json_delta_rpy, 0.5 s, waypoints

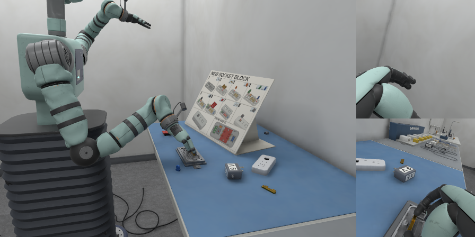R 479 -312 27, 52 1 -86, 2 -100 -1, 18, tips 13 15 92, 14 54 92, 5 38 54. L 404 356 498, 84 -33 -42, -34 -94 7, 81, tips 13 10 103, 18 -89 104, 3 -89 105. Base. Camera 256 -1067 373, 21 94 -28, 98 -22 -1

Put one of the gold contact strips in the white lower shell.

{"right": {"position": {"x": 1.2, "y": -0.7, "z": -5.2}, "rotation": {"roll": -0.4, "pitch": -1.4, "yaw": -1.0}, "grip": 0.03, "thumb": {"thumb_x": -0.5, "thumb_y": 3.1, "thumb_z": -2.1}, "index": {"index_x": 1.3, "index_y": -7.3, "index_z": -3.3}, "middle": {"middle_x": 0.0, "middle_y": 0.0, "middle_z": -0.4}}, "left": {"position": {"x": 0.3, "y": 0.0, "z": -0.1}}, "base": {"forward": 0.0, "left": -0.1, "turn_left": 0.0}}
